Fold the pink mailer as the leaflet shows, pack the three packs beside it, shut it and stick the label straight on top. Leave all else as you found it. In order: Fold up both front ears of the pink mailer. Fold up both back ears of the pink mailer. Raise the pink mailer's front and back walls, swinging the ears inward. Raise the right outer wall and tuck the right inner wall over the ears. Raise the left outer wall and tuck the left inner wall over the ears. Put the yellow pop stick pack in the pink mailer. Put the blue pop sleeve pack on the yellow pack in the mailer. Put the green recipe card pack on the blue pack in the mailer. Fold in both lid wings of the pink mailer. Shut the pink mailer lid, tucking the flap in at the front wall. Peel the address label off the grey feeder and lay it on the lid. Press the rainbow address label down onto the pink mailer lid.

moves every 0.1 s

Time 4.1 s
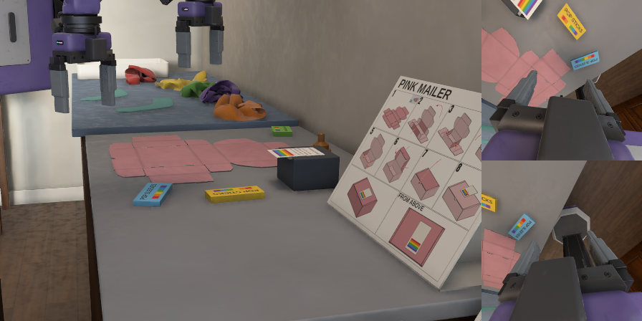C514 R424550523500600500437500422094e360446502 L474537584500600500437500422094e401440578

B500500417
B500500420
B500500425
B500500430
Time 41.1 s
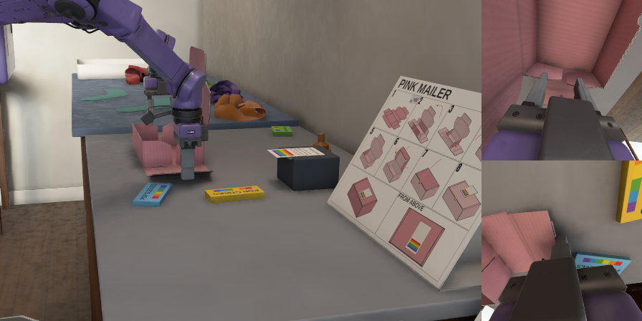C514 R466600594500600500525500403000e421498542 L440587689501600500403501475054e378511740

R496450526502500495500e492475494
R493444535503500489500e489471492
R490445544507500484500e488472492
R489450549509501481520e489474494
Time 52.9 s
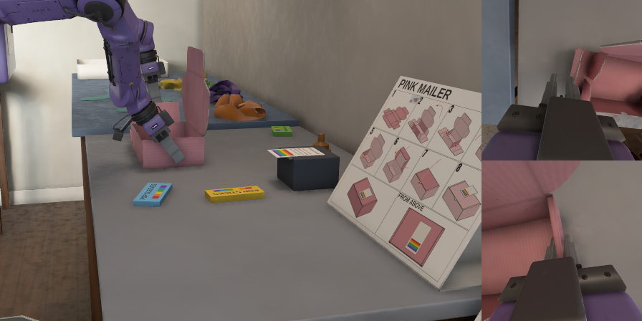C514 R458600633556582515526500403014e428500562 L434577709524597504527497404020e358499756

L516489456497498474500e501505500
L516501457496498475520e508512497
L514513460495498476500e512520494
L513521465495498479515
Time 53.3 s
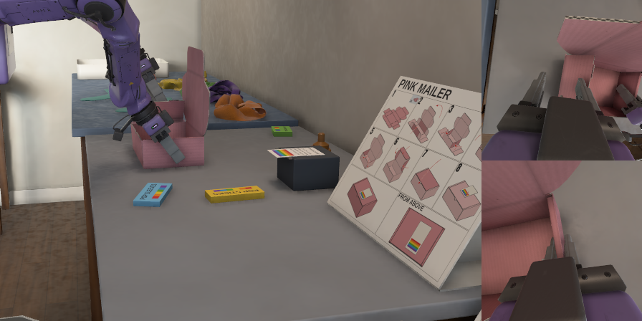C514 R458600633556582515526500403014e428500562 L439574697548588502527487405061e360502755

L511529471494498486500
L510531477493499492497
L509529482
L507524487499501500487
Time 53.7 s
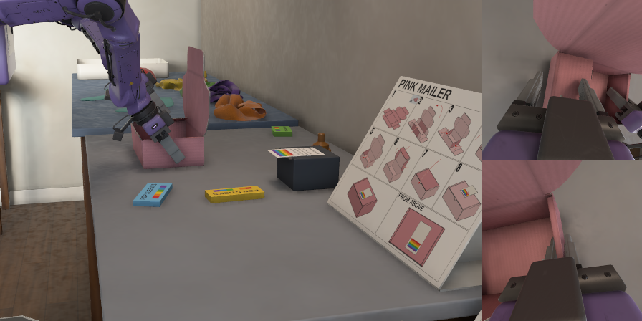C514 R458600633556582515525500403014e428500562 L442582687562578497526476407072e364510753

L505523493506501502500
L504524499513500504494
L503526502517500505500
L503527503519500506496
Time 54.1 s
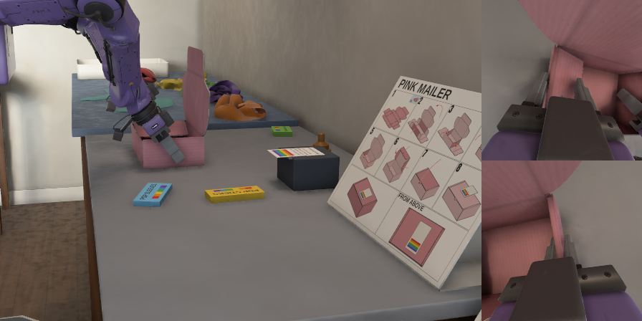C514 R458600633556582515525500403014e428500562 L443590685561579502526483405054e371512747

L501524504518500506500e522508478
L500521506516500505496
L499515506513500504500
L500509506509500503500
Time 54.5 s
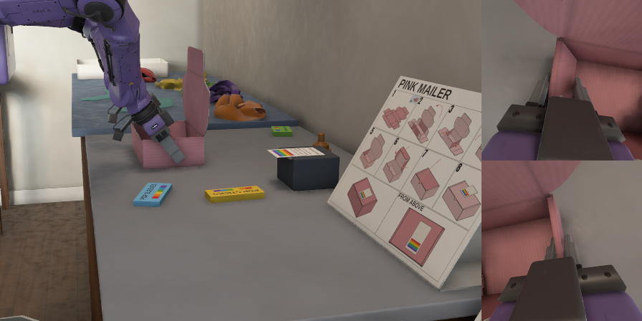C514 R458600633556582515525500403014e428500562 L443598686556581520526505404047e377514740

L500504507
L499501508502500501484
L499500509
L499501508501500500490
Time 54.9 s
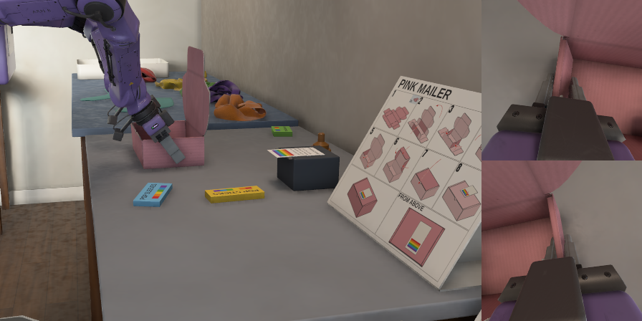C514 R458600633556582515526500403014e428500562 L443598688555580522526509404033e377514740

L500500507502499501490
L500502506502499501490
hold
L501502503503499501490
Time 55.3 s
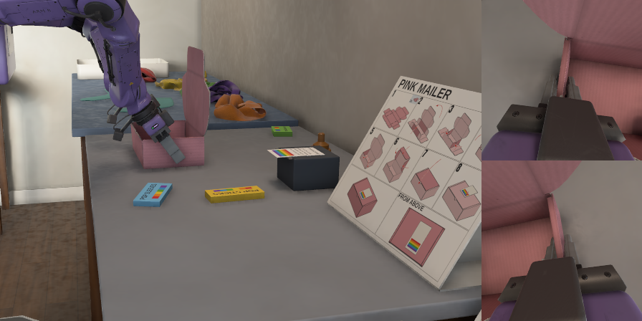C514 R458600633555582515526500403014e428500562 L442598689555580522526508404021e376514742

L501501502503499501490
L501502500503499501494
L501501500502500501500
L501501500502500501494
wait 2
L501506500501500501509
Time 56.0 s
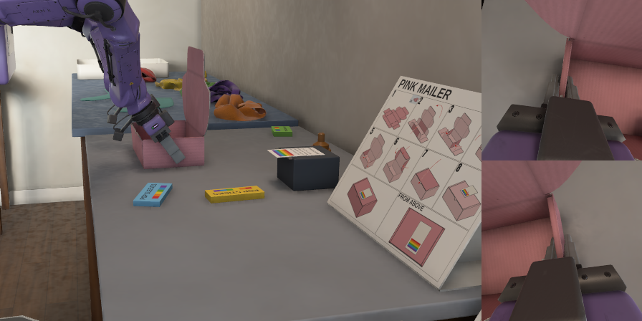C514 R458600633555582515526500403014e428500561 L442598690555580522526509404015e376513742

L501510501
L501514501
L501517501501499501510
L501519501500499501503
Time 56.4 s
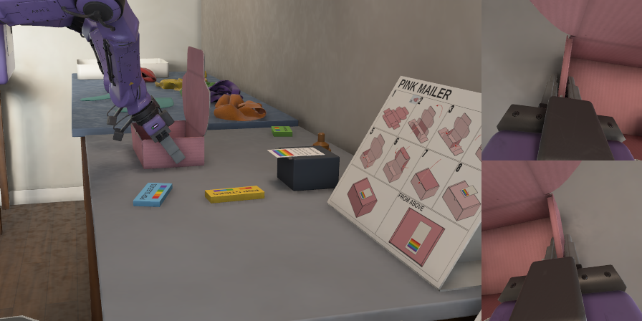C514 R458600633555582515526500403014e428500562 L442600690555581522526508404025e376514742

L502517501
L503514501500500499500
L503514502
hold
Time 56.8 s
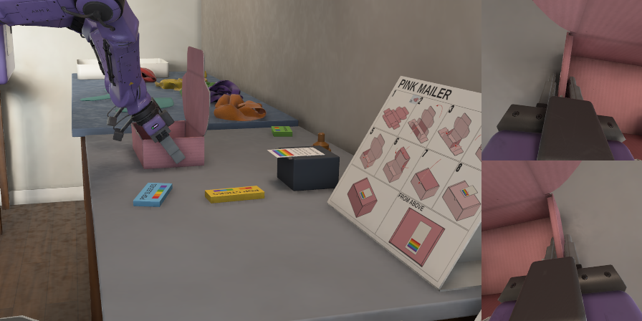C514 R458600633555582515526500403014e428500562 L442600689553582520526507404019e376514741

hold
L504513502501499497500
hold
hold
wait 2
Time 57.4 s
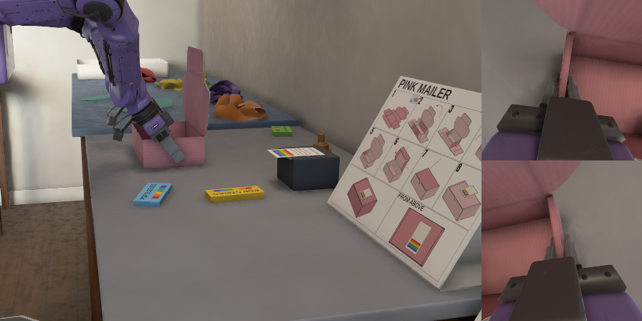C514 R458600633556582515526500403014e428500562 L442601689553583520526506404019e376514742

R503498501500500498516 L504501502498499496511
R503490502500499498500 L504488501495499495500e490500510
R503475502 L504473501495499494500
R502462502 L504459501
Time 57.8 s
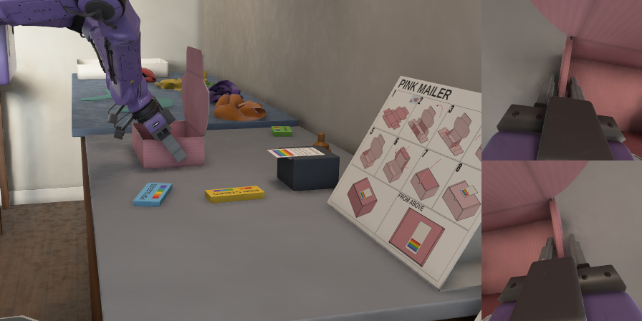C514 R459598633556582515527500404030e428498561 L443598689554582516527501404030e374514744

R499453501 L500451500
R498452501e491473485 L498450502501501499540
R500457501 L491449516503503503540
R501464501500500500500 L482448531505506508521
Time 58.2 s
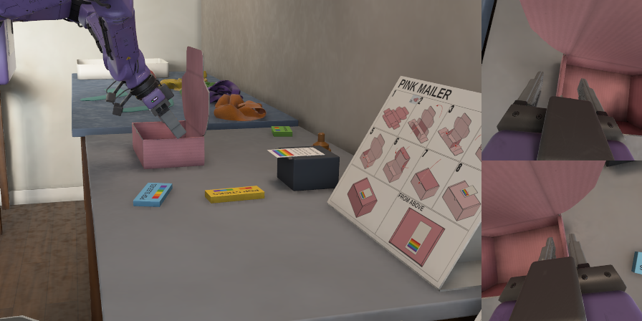C514 R458582633557581515527500404030e425489556 L442581690556581516526501403070e370505748

R501474501 L474447545506508510500e450472532
R499483500 L468448552507510512500
L467450554507510512500
L467451554507511512500
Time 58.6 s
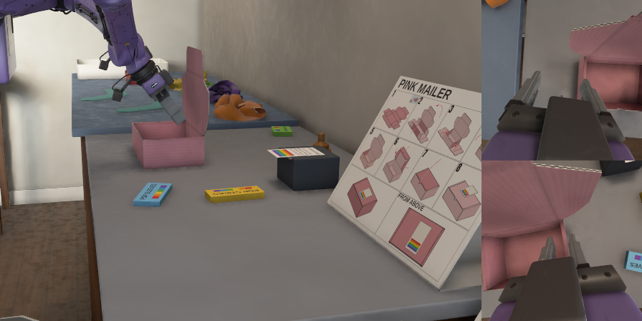C514 R458575634557581516527500404030e423484554 L433564707548586517515511402080e353496758

L468450553506511512500
L468449554506511513500e443499514
L469448554506511513500e451502509
L469448554505511513500e459504505
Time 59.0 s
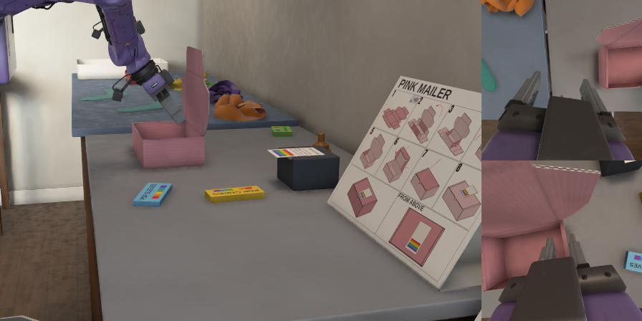C514 R459575633557581516527500404030e423485554 L422547724538591518500519402080e333494764

L471448555505511513500e465502503
L473449556505511513500e471502502
L473451559505511512500e478501500
L474455559504511512500e484502500
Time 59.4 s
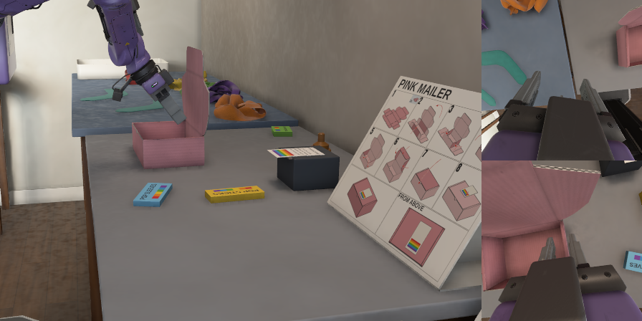C514 R459575633557581516527500404030e423485554 L413530743528594519484523404080e322495765

L479465549503508510500
L485477535502506507500
L492489519
hold
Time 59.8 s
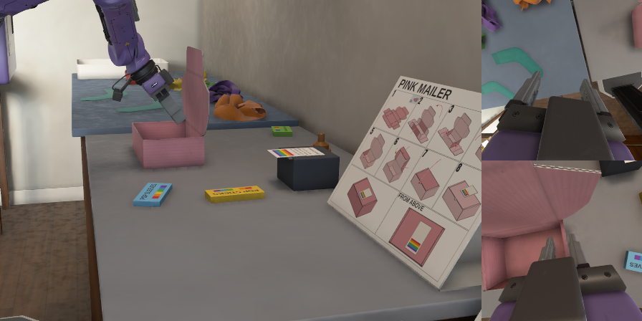C514 R458575634557581515527500404030e423485554 L408520756522596519475524406080e319496765

hold
L500500500500500501500
hold
hold
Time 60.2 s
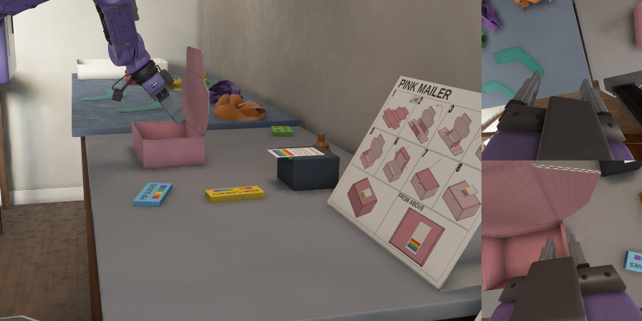C514 R459575633557581515527500404030e423485554 L407520757521596519474524406080e319496765

hold
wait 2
R499499499 L499499500
R498499499
hold
